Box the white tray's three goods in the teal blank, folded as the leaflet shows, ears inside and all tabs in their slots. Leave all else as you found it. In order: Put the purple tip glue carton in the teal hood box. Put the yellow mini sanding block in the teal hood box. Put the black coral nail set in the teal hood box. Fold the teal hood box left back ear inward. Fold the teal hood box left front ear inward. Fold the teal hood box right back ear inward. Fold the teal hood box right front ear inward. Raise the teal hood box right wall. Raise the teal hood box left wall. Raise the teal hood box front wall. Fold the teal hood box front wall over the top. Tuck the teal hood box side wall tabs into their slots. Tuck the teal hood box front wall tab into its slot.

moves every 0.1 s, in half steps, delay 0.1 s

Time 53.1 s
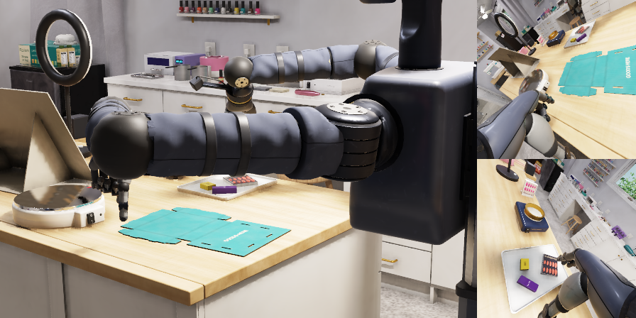C513 R497604722500600500498500600096t515488623i521606624m504606625r487607622l472604602e579550701 L443608609500600500521500402072t515512623i515394624m506456574r490460566l479461560e463556507

hold
R500500500
hold
hold
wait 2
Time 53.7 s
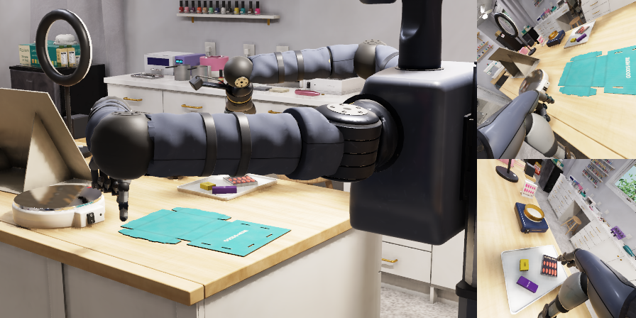C513 R497604722500600500499500600096t515488623i521606624m504606625r487607622l472604602e578550701 L443608609500600500521500402072t515512623i515394624m506456574r490460566l479461560e463556507

hold
hold
R500500500
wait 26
Ri501500500r500495501
Rm501500500r500472499l501485506
Ri502500500m502500500r501440477l505454502
Rr502443452l507438477
Rr505470449l506455454
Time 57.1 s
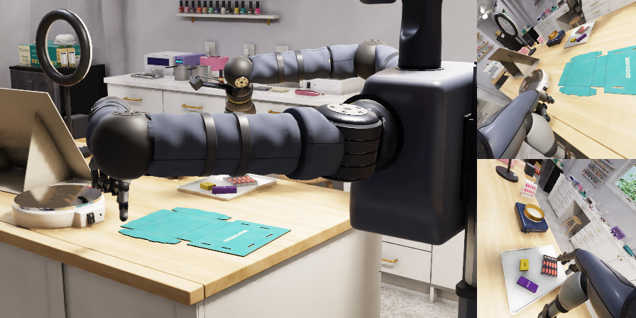C513 R497604722500600500499500600096t515488623i523605624m506606625r489546597l474555602e578550701 L443608609500600500521500402072t515512623i515394624m506456574r490460566l479461560e463556507

Rr502494470l504484459
Rr500499493
Rr500500498l501500497
Rr500500498l501500498
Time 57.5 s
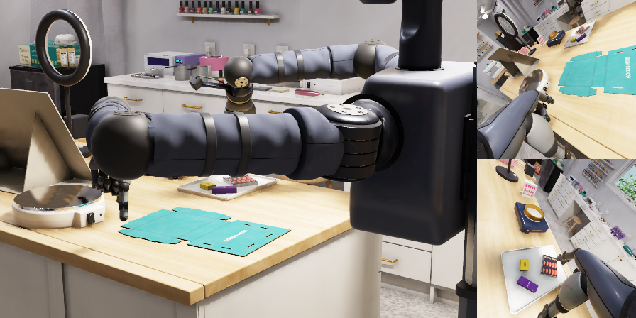C513 R497604722500600500499500600096t515488623i523606624m506606625r490540567l479538561e578550701 L443608609500600500521500402072t515512623i515394624m506456574r490460566l479461560e463556507

Rr500500498
Rr500500499l500501498
R492518500t500507501i500489501m500492500 Lt500487502i500513502
R476556501t500512501i500485501m500488500 Lt500484500i499518498
R468584503t500512501i501487500m500488500 Lt500485497i500515496
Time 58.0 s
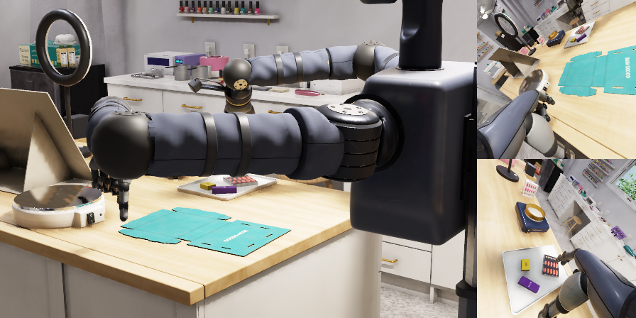C513 R495609722500600500499500600087t515495624i523595626m506599625r490540567l479539560e576553701 L444608609500600500521500402055t515501624i515407625m506456574r490460566l479461560e463556507

R476592503t500512500i501489500m500488500 Lt500489490i500512485
R490572502t500513500i500488500m500488500e484530496 Lt501488484i501511485
R498534500t500512500i500488500m500488500 Lt501492488i500503492e500502498
R500506498t500512500i500488500m500488500 Lt500494492i501503496
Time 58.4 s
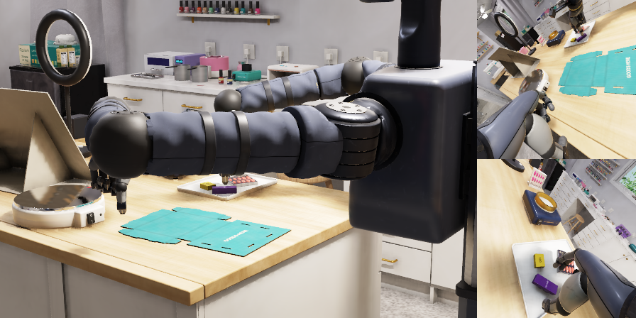C513 R491624723500600500499500600056t515511624i524580625m506583625r490540566l479539560e571559700 L443608609500600500521500402032t516486609i516422609m506456574r490460566l479461560e462556507

Rt500511500i500495500m500488500 Lt499496499i500504499m500500499l500500499
Rt500508500i500495500m500495500 Lt500499499i500501499m500501500
Rt500502500m501496500 Lt500499499i500500499
Rt500499500i500499500m501499500
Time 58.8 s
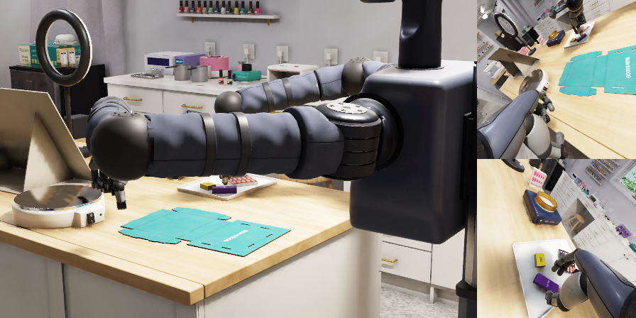C513 R491624723500600500499500600037t515520624i524571625m506573625r490540566l479539560e571560700 L443608609500600500521500402027t516483607i516424607m506457574r490460566l479461559e462557507

R502500500t500506499i499496499m500495499r500500499l500500499
R502508500500496500500t500503500i500498500m500498500 Lm500499500l500500501
R500520500500490500500t501509498i500495499m500496498r500501498l500500498
R500524500t500499500i500502500m500502500r500500501l500500501
R502522500r500500501l500500501
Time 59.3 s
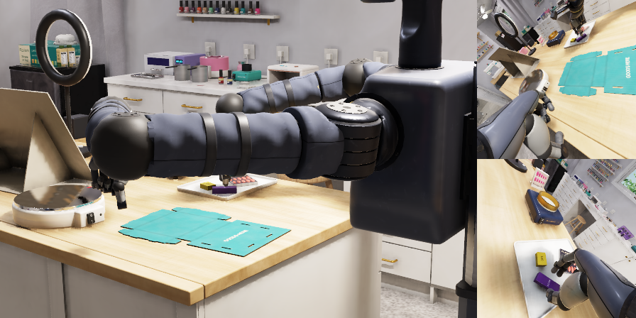C513 R491626723500600500494500600027t516526623i524568625m506569624r490540565l479539558e572561700 L443608609500600500521500402027t516482606i516424607m506456574r490460566l479461560e462557507

R500518500500500500500
R500516500
R500512500
hold
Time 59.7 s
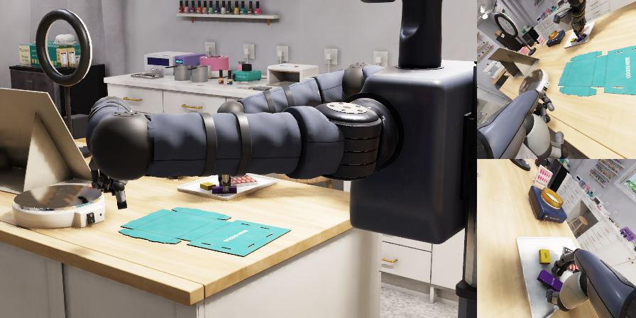C513 R491631723500600500494500600033t515523624i523571625m506572625r490540566l478539560e572563700 L443608609500600500521500402027t516482606i516424607m506456574r490460566l478461560e462557507

hold
hold
Rt500507500i500494500m500493500
Rt500511500i500490500m500489500
Rt500511500i500489500m500489500
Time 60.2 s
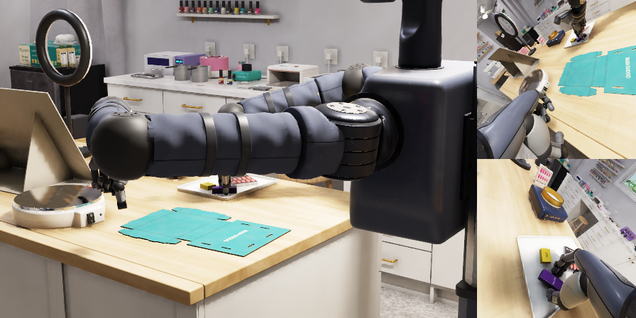C513 R491631723500600500494500600018t515530624i523564625m506563625r490540566l478539560e572563700 L443608609500600500521500402027t516482606i516424607m506456574r490460566l478461560e462557507

Rt500502500i500499500m500499500
Rt501506498i500500499m500499499r500500498l501500498
Rt501512496i499497498m500497497r500500497
Ri499495498m499495497r500500497l501500497
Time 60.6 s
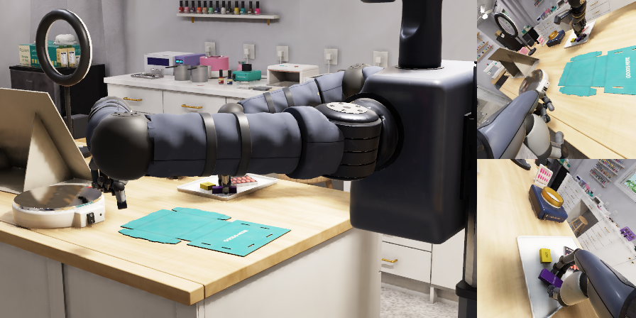C513 R491631723500600500494500600016t515532624i524564625m507564625r490540564l479539558e572563700 L443608609500600500521500402027t516482606i516424607m506456574r490460566l478461560e462557507

Rt501511497i499493499m499493498r500500497
Rr500500497l501500497
Rr500500497
Rr500500497l500500498
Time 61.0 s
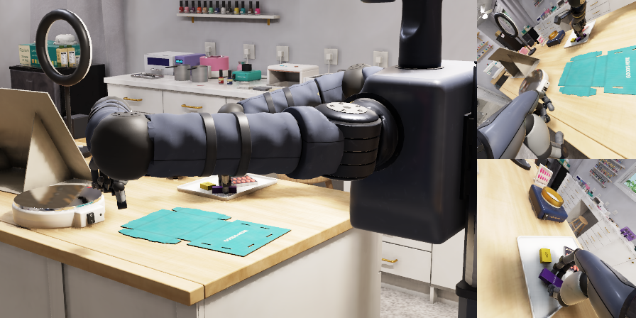C513 R491631723500600500494500600015t515532624i523563625m506562625r491540561l480539555e572563700 L443608609500600500521500402027t516482606i516424607m506456574r490460566l478461560e462557507

R500480498500490500500r500500497l500500498
R500440496500470500500e532462513
R502420484500456500500r499501498l500501498
R503436456500448500500
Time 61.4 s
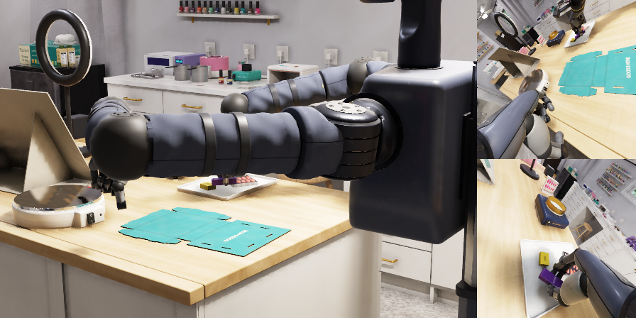C513 R491620721500600500475500597015t515532624i523563625m506562625r490540558l479540553e578557702 L443608609500600500521500402027t516482606i516424607m506456574r490460566l478461560e462557507

R502464432500446500500
R500486420500446500500t500512497r500501499l500501499
R501496414498444500500e526492507
R503500412498444500500e522490505
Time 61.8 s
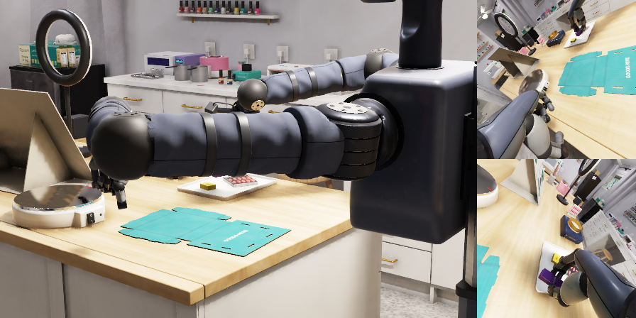C513 R492616704500600500437500578015t515532624i523563625m506562625r490541557l478541551e585555704 L443608609500600500521500402027t516482606i516424607m506456574r490460566l478461560e462557507

R505500414498444500500r500502499l500501500
R503500414500444500500
R503500414500446500500
R503500414498446500500
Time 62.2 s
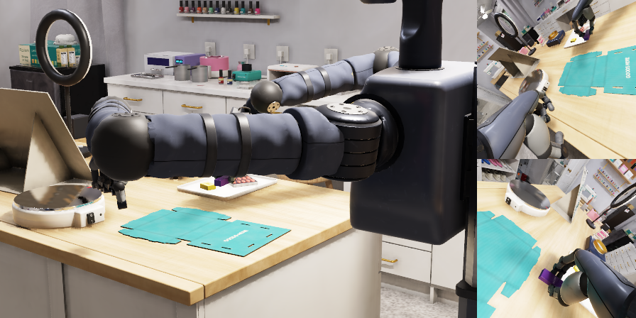C513 R492616685500600501411500545015t515532624i523563625m506562625r490543556l478542551e588554705 L443608609500600500521500402027t516482606i516424607m506456574r490460566l478461560e462557507

R501500414498444500500
R501500414498444500500e492494498
R503500416498444500500
R503500416500444500500
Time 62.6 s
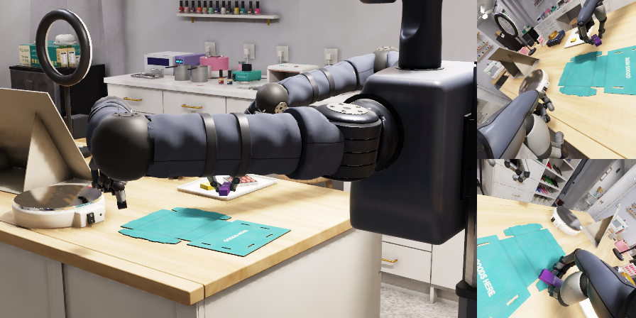C513 R493616664500600500400500499015t515532624i523563625m506562625r490543556l478542551e587554705 L443608609500600500521500402027t516482606i516424607m506456574r490460566l478461560e462557507

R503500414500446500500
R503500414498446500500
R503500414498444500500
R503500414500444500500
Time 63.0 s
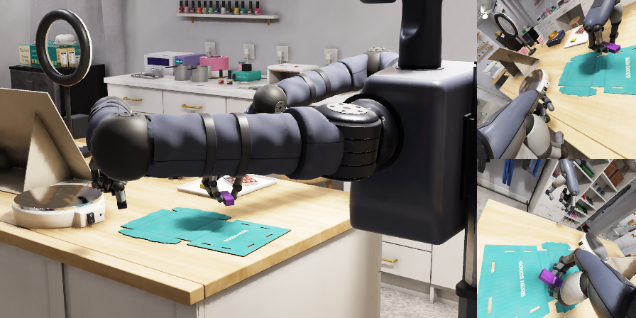C513 R494616645500600500409500458015t515532624i523563625m506562625r490543556l478542551e580555703 L443608609500600500521500402027t516482606i516424607m506456574r490460566l478461560e462557507

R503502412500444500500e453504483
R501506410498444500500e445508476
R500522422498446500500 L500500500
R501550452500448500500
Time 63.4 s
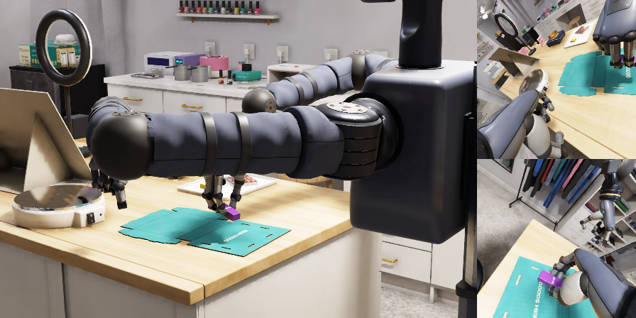C513 R494619627500600500434500425010t515536623i523561625m506561624r490543556l478542551e569557698 L443608609500600500521500402027t516482606i516424607m506456574r490460566l478461560e462557507

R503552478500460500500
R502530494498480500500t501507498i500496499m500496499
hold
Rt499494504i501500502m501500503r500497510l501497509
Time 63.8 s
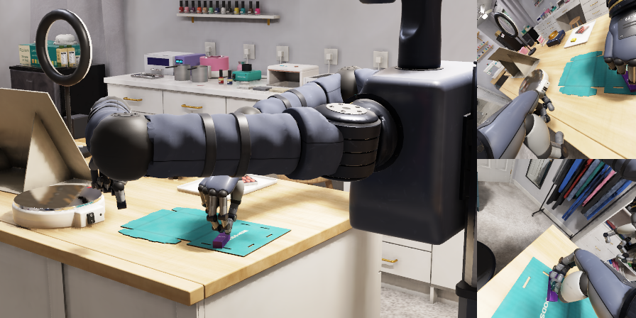C513 R494625626500600499445500416000t516545621i523556624m506555623r490543556l478542551e566564697 L443608609500600500521500402027t516482606i516424607m506456574r490460566l478461560e462557507

Rt499494504i501500502m501500503
R500500500t500497503i501498501m500498502
R500500500500504500500t500492500i500505500m500506500
R500494500500524500500t500484500i500514500m500515500
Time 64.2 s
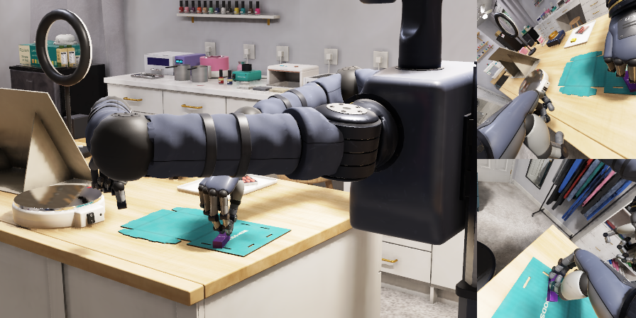C513 R494625626500600500442500418007t515536625i524559625m506559625r490540566l479539560e566564697 L443608609500600500521500402027t516482606i516424607m506456574r490460566l478461560e462557507

R500490500500544500500t500484500i500515500m500515500
R498492500500552500500
R498496502500554500500
R496498502500554500500
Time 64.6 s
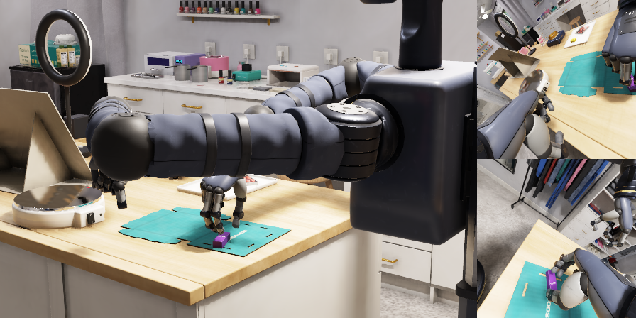C513 R494624626500600500418500442033t515523625i524571625m506571626r490540566l479539560e567559697 L443608609500600500521500402027t516482606i516424607m506456574r490460566l478461560e462557507

R494500504500552500500
R492500502500552500500
R494500502500554500500e480506489
R494500502500554500500
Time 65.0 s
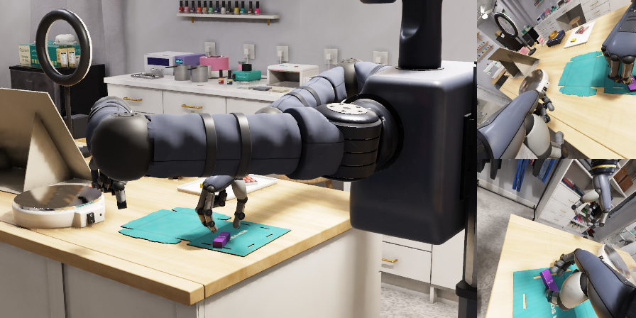C513 R492624627500600499402500479033t515523625i524571625m506571626r490540566l479539560e564560696 L443608609500600500521500402027t516482606i516424607m506456574r490460566l478461560e462557507

R494502502500552500500
R494502502502552500500
R496500502502548500500e467506477
R498500502500530500500
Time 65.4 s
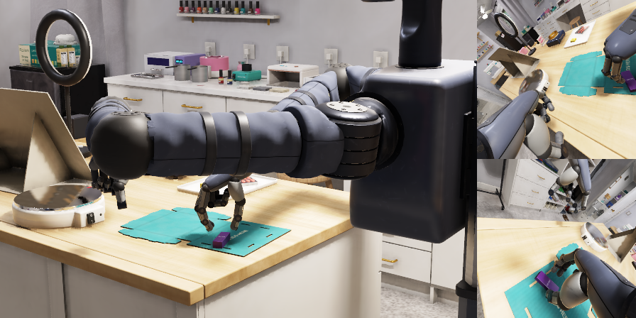C513 R491624627500600500402500517033t515523625i524571625m506571626r490540566l479539560e558562691 L443608609500600500521500402027t516482606i516424607m506456574r490460566l478461560e462557507

hold
hold
hold
R500510500
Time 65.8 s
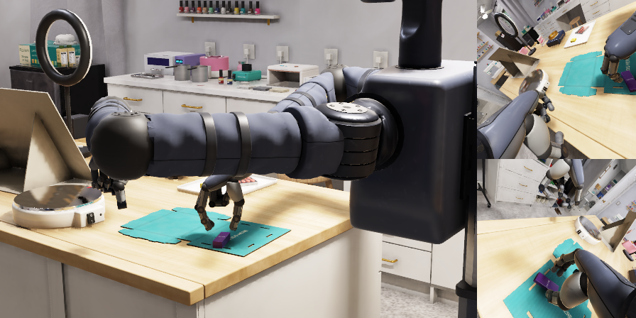C513 R491624627500600500402500522033t515523625i524571625m506571626r490540566l479539560e557562691 L443608609500600500521500402027t516482606i516424607m506456574r490460566l478461560e462557507

R498522500
R498524500
R500520500
R502518500
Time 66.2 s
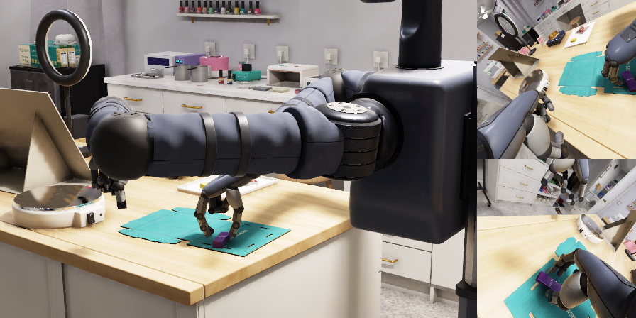C513 R491629627500600500402500522033t515523625i524571625m506571626r490540566l479539560e557565690 L443608609500600500521500402027t516482606i516424607m506456574r490460566l478461560e462557507

R502518500
R500512500
hold
hold
